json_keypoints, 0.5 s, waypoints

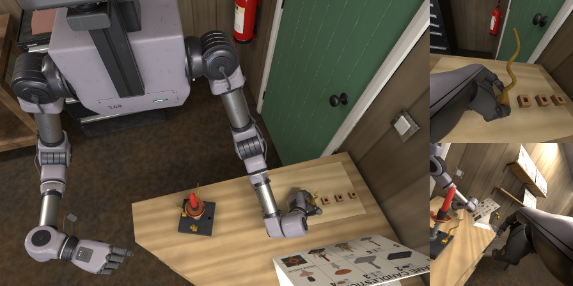R 407 -126 232, 10 54 -84, 40 75 53, 18, tips 15 24 124, 22 69 125, 5 43 74, -11 40 66, -27 37 59. L 295 560 36, 0 74 -67, 97 15 16, 17, tips 15 -24 125, 22 -69 125, 5 -44 74, -11 -40 66, -27 -38 59. Base. Camera 591 128 1100, -51 8 -85, 17 99 -1
{"right": {"points": [394.5, -190.8, 332.7, 399.3, -140.3, 222.4, 414.3, -112.3, 242.2], "thumb": [14.8, 23.7, 124.1], "index": [22.5, 69.1, 125.2], "middle": [5.0, 43.4, 74.3], "ring": [-11.3, 40.2, 65.8], "little": [-27.0, 37.4, 59.2]}, "left": {"points": [295.4, 470.8, 116.7, 313.1, 562.5, 39.2, 277.1, 556.9, 33.1], "thumb": [14.8, -24.2, 124.5], "index": [22.4, -68.7, 125.5], "middle": [5.0, -43.7, 74.3], "ring": [-11.3, -39.9, 66.1], "little": [-27.1, -37.6, 59.4]}, "base": [0.0, 0.0, 0.000]}

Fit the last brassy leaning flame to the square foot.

{"right": {"points": [394.5, -190.7, 332.8, 399.4, -140.3, 222.4, 414.4, -112.3, 242.2], "thumb": [14.7, 23.8, 124.1], "index": [21.9, 69.1, 125.2], "middle": [5.0, 43.4, 74.4], "ring": [-11.5, 40.3, 65.1], "little": [-27.3, 37.4, 58.5]}, "left": {"points": [295.4, 470.8, 116.8, 304.8, 561.3, 38.0, 285.3, 558.3, 34.7], "thumb": [14.8, -33.1, 124.6], "index": [21.7, -60.5, 125.8], "middle": [5.0, -43.9, 74.5], "ring": [-11.3, -39.9, 66.4], "little": [-27.1, -36.9, 59.4]}}
